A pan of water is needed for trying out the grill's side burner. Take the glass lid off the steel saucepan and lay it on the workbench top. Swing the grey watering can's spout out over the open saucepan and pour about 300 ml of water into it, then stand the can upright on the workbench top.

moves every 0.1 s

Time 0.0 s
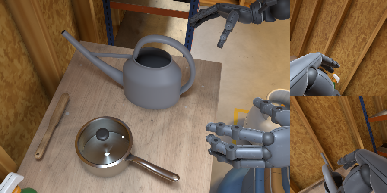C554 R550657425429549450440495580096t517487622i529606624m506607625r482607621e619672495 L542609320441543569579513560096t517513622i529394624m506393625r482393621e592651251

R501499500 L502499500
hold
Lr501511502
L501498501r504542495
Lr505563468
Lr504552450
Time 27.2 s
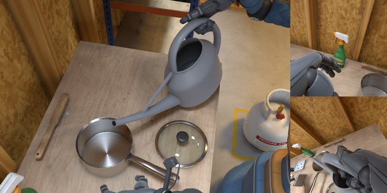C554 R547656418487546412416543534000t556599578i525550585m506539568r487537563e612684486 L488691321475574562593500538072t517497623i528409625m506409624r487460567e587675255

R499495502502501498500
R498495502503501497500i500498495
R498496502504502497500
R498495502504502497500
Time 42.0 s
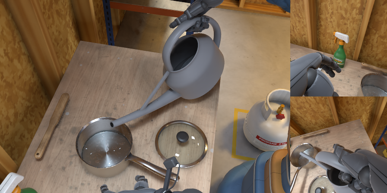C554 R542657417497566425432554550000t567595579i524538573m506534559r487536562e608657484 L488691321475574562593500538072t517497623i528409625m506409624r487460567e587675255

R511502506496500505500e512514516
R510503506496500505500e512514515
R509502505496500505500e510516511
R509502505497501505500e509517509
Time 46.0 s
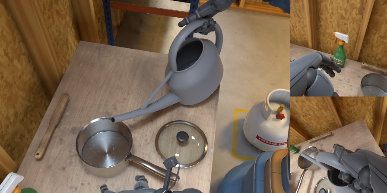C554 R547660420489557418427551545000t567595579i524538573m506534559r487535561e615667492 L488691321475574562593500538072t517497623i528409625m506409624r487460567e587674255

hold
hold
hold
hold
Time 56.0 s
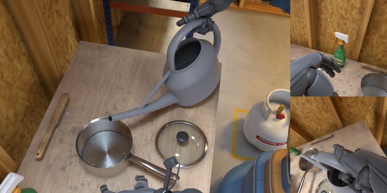C554 R545660420488555418426550545000t567595579i524537573m506534558r487535560e616668493 L488691321475574562593500538072t517497623i528409625m506409624r487460567e587675255

hold
hold
hold
hold
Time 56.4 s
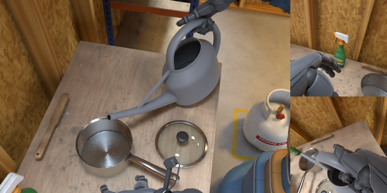C554 R545660420488555418426550545000t567595579i524537573m506534558r487535560e616668493 L488691321475574562593500538072t517497623i528409625m506409624r487460567e587675255

hold
hold
hold
hold
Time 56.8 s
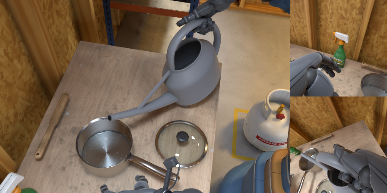C554 R545660420488555418426550545000t567595579i524537573m506534558r487535560e616668493 L488691321475574562593500538072t517497623i528409625m506409624r487460567e587675255

hold
hold
hold
hold
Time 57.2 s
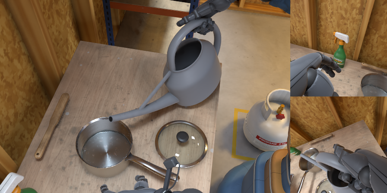C554 R546660420488555417426551545000t567595579i524537573m506534558r487535560e616668493 L488691321475574562593500538072t517497623i528409625m506409624r487460567e587675255

hold
hold
hold
hold
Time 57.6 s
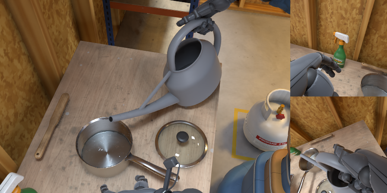C554 R546660420488555417426551545000t567595579i524537573m506534558r487535560e616668493 L488691321475574562593500538072t517497623i528409625m506409624r487460567e587675255

hold
hold
hold
hold
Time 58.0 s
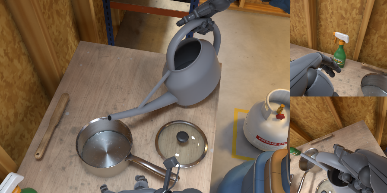C554 R545660420488555418426550545000t567595579i524537573m506534558r487535560e616668493 L488691321475574562593500538072t517497623i528409625m506409624r487460567e587675255

hold
hold
hold
hold
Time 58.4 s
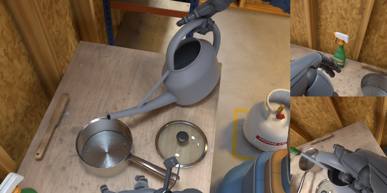C554 R545660420488555418426550545000t567595579i524537573m506534558r487535560e616668493 L488691321475574562593500538072t517497623i528409625m506409624r487460567e587675255

hold
hold
R501496501500501502500
R499496502500502502500
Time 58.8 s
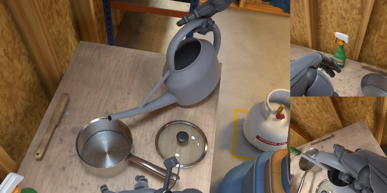C554 R545660420487555418426550545000t567595579i524537573m506534558r487535560e616668493 L488691321475574562593500538072t517497623i528409625m506409624r487460567e587675255

R498495502499504502500
R497495502499505503500
R497495503499505504500
R495495504499506505500
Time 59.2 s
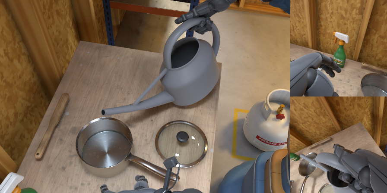C554 R543660421480553418428549549000t567595579i524537573m506534558r487535560e616668493 L488691321475574562593500538072t517497623i528409625m506409624r487460567e587675255

R493496504499508506500
R493496503498509506500
R492496503498509506500
R491496504498510507500
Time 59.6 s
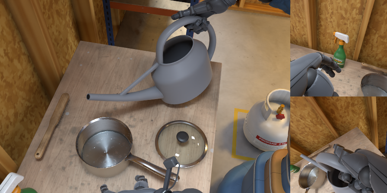C554 R539659422466550420432545557000t567595579i524537573m506534558r487535560e616669493 L488691321475574562593500538072t517497623i528409625m506409624r487460567e587675255

R490497504497511508500
R489498504497512508500
R489500504498511508500
R490500503498511508500
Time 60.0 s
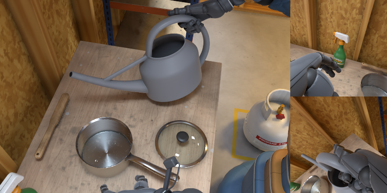C554 R532660424449543425438542566000t567595579i524537573m506534558r487535560e616672492 L488691321475574562593500538072t517497623i528409625m506409624r487460567e587675255

R490500503498511508500r500502496
R490501504498511508500
R491502504498510507500e497506495
R492502503498510507500e497505495
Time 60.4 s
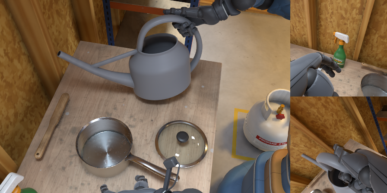C554 R527662426434535434446539574000t567595579i524537573m506534558r487535560e614675490 L488691321475574562593500538072t517497623i528409625m506409624r487460567e587675255

R493501503498509507500
R494502502499507506500
R495501502499506505500
R497499502499505505500
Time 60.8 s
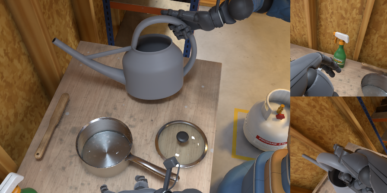C554 R523664427425530441452538579000t567595579i524538573m506534559r487534560e613677488 L488691321475574562593500538072t517497623i528409625m506409624r487460567e587674255

R499498502500503505500
R500498501500502504500
hold
R501497501
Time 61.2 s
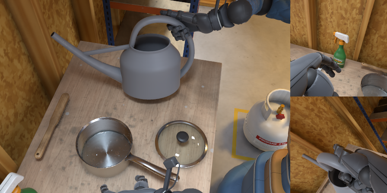C554 R522664427422527443454538581000t567595579i524538573m506534559r487534560e612679487 L488691321475574562593500538072t517497623i528409625m506409624r487460567e587674255

hold
R502496500501500503500
hold
hold
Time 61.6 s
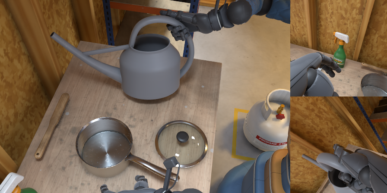C554 R521664427422527443454537581000t567595579i524538573m506534559r487534560e612679487 L488691321475574562593500538072t517497623i528409625m506409624r487460567e587674255

hold
hold
R502495501
hold
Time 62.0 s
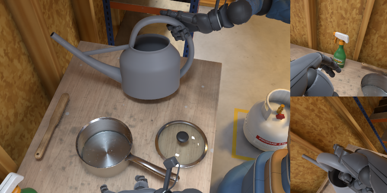C554 R521664427422527443454537581000t567595579i524538573m506534559r487534560e612679487 L488691321475574562593500538072t517497623i528409625m506409624r487460567e587674255

hold
hold
hold
hold
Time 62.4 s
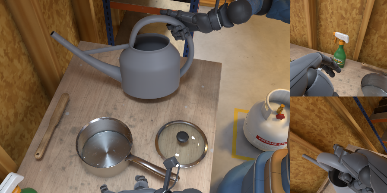C554 R521664427422527443454537581000t567595579i524538573m506534559r487534560e612679487 L488691321475574562593500538072t517497623i528409625m506409624r487460567e587674255

hold
hold
hold
hold
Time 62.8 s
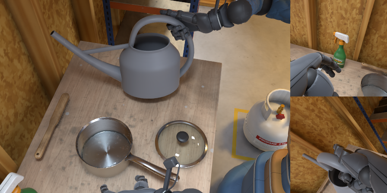C554 R521664427422527443454537581000t567595579i524538573m506534559r487534560e612679487 L488691321475574562593500538072t517497623i528409625m506409624r487460567e587674255

hold
R502499499501500503500
R503502498502500503500
R504505495503500503500
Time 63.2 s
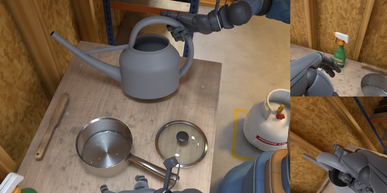C554 R521665427422527444454536581000t567595579i524538573m506534559r487534560e612679487 L488691321475574562593500538072t517497623i528409625m506409624r487460567e587674255

R504507494503500503500
R504509493504500504500
R504511492504500504500r500502496e498504496
R505510493504500503500
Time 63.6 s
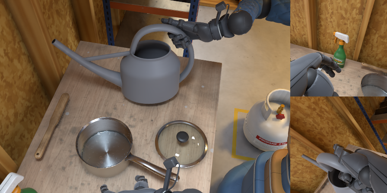C554 R522671423422529445454532583000t567595579i524538573m506534558r487534560e612682486 L488691321475574562593500538072t517497623i528409625m506409624r487460567e587674255

R505509494504500503500
R504507495503500503500
R503505497503500503500
R502503500r500502496
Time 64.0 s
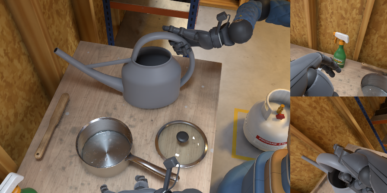C554 R523676421422530446453528584000t567595579i524537573m506534558r487534559e612684485 L488691321475574562593500538072t517497623i528409625m506409624r487460567e587675255

R502503501t498501500
hold
hold
Rt499500500
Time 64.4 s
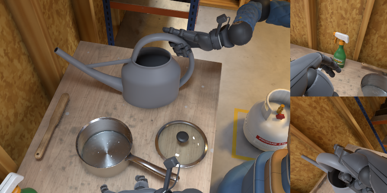C554 R523677421421531446453527584000t566595579i524537573m506534558r487534559e612684485 L488691320475574562593500538072t517497623i528409625m506409624r487460567e587675255

Rt501500500
R501500500500500500500m500502496
Ri500503499m500503503r500503502
Ri501509505m500512520r499510515
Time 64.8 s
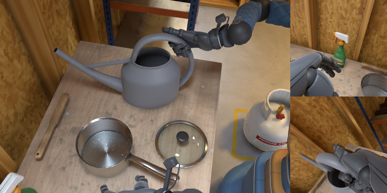C554 R523677421422532446453528584000t568595579i524537573m506534558r487534560e612684485 L488691320475574562593500538072t517497623i528409625m506409624r487460567e587675255

Rt499500500i501518511m500519528r499518523
R502500502500501502500m500523526r499516519
Ri501514505m500519515r499512512
Ri501509500m500508505r500507505
